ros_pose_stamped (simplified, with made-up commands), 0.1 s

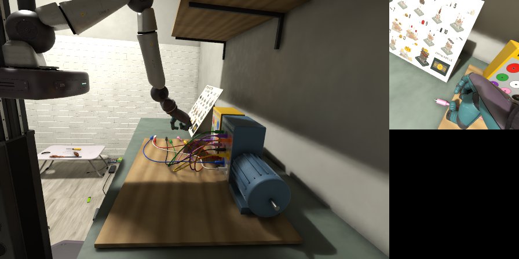R 491 337 876, -9 33 -94, 97 24 -1, 9, tips 17 30 106, 18 64 108, 7 44 74, -10 40 66, -22 39 60. Base. Camera 557 -652 1154, 0 97 -26, 100 1 6
pose: {position: {x: 0.4912, y: 0.3373, z: 0.8757}, orientation: {x: -0.607, y: -0.776, z: -0.102, w: 0.137}}
gripper: {position: 0.0093}
thumb: {thumb_x: 0.0174, thumb_y: 0.0296, thumb_z: 0.1060}
index: {index_x: 0.0176, index_y: 0.0641, index_z: 0.1075}
middle: {middle_x: 0.0066, middle_y: 0.0437, middle_z: 0.0743}
ring: {ring_x: -0.0100, ring_y: 0.0404, ring_z: 0.0662}
little: {little_x: -0.0216, little_y: 0.0392, little_z: 0.0596}
base: {forward: 0.0000, left: 0.0000, turn_left: 0.000}

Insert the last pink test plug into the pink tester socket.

pose: {position: {x: 0.4789, y: 0.3545, z: 0.8566}, orientation: {x: -0.544, y: -0.821, z: -0.095, w: 0.145}}
gripper: {position: 0.0094}
thumb: {thumb_x: 0.0166, thumb_y: 0.0292, thumb_z: 0.1060}
index: {index_x: 0.0175, index_y: 0.0639, index_z: 0.1075}
middle: {middle_x: 0.0066, middle_y: 0.0438, middle_z: 0.0745}
ring: {ring_x: -0.0100, ring_y: 0.0404, ring_z: 0.0663}
little: {little_x: -0.0212, little_y: 0.0393, little_z: 0.0591}
